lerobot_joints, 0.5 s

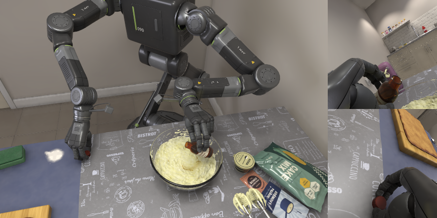R joints 93 3 -118 68 -120 42 -111, 590 67 15, 0 0 -100, 94 34 0, 19, tips 15 29 124, 24 63 125, 6 63 125, -10 43 56, -22 42 51. L joints 13 65 -30 131 -24 -100 96, 434 449 160, 51 50 -70, -39 -60 -70, 32, tips 16 -22 124, 24 -69 125, 6 -68 126, -10 -43 56, -22 -42 51. Torso joints 249. Camera 888 627 780, -60 -41 -69, -56 83 -1
{"right_j1.pos": 92.5, "right_j2.pos": 2.6, "right_j3.pos": -118.2, "right_j4.pos": 68.4, "right_j5.pos": -120.0, "right_j6.pos": 41.5, "right_j7.pos": -110.8, "right_grip.pos": 19, "right_thumb_x.pos": 14.9, "right_thumb_y.pos": 29.4, "right_thumb_z.pos": 124.4, "right_index_x.pos": 23.8, "right_index_y.pos": 62.7, "right_index_z.pos": 124.5, "right_middle_x.pos": 6.4, "right_middle_y.pos": 63.5, "right_middle_z.pos": 124.6, "right_ring_x.pos": -10.1, "right_ring_y.pos": 43.0, "right_ring_z.pos": 55.8, "right_little_x.pos": -21.9, "right_little_y.pos": 41.7, "right_little_z.pos": 50.9, "left_j1.pos": 13.5, "left_j2.pos": 65.2, "left_j3.pos": -30.4, "left_j4.pos": 131.4, "left_j5.pos": -23.7, "left_j6.pos": -99.6, "left_j7.pos": 95.8, "left_grip.pos": 33, "left_thumb_x.pos": 15.6, "left_thumb_y.pos": -21.6, "left_thumb_z.pos": 124.5, "left_index_x.pos": 23.9, "left_index_y.pos": -69.2, "left_index_z.pos": 125.4, "left_middle_x.pos": 6.2, "left_middle_y.pos": -68.3, "left_middle_z.pos": 125.8, "left_ring_x.pos": -9.8, "left_ring_y.pos": -42.8, "left_ring_z.pos": 55.6, "left_little_x.pos": -21.9, "left_little_y.pos": -42.0, "left_little_z.pos": 50.7, "t1.pos": 249.0}

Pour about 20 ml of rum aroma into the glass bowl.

{"right_j1.pos": 92.3, "right_j2.pos": 2.7, "right_j3.pos": -118.4, "right_j4.pos": 68.4, "right_j5.pos": -120.3, "right_j6.pos": 41.4, "right_j7.pos": -110.6, "right_grip.pos": 26, "right_thumb_x.pos": 15.2, "right_thumb_y.pos": 26.0, "right_thumb_z.pos": 124.4, "right_index_x.pos": 24.1, "right_index_y.pos": 66.3, "right_index_z.pos": 124.9, "right_middle_x.pos": 6.2, "right_middle_y.pos": 66.8, "right_middle_z.pos": 124.8, "right_ring_x.pos": -10.2, "right_ring_y.pos": 43.3, "right_ring_z.pos": 55.6, "right_little_x.pos": -21.3, "right_little_y.pos": 41.0, "right_little_z.pos": 51.1, "left_j1.pos": 16.8, "left_j2.pos": 62.8, "left_j3.pos": -36.7, "left_j4.pos": 128.6, "left_j5.pos": -31.2, "left_j6.pos": -101.3, "left_j7.pos": 84.6, "left_grip.pos": 18, "left_thumb_x.pos": 17.1, "left_thumb_y.pos": -39.5, "left_thumb_z.pos": 120.5, "left_index_x.pos": 22.8, "left_index_y.pos": -60.2, "left_index_z.pos": 123.3, "left_middle_x.pos": 5.9, "left_middle_y.pos": -61.6, "left_middle_z.pos": 123.5, "left_ring_x.pos": -10.1, "left_ring_y.pos": -42.8, "left_ring_z.pos": 55.5, "left_little_x.pos": -21.5, "left_little_y.pos": -41.9, "left_little_z.pos": 51.0, "t1.pos": 248.9}
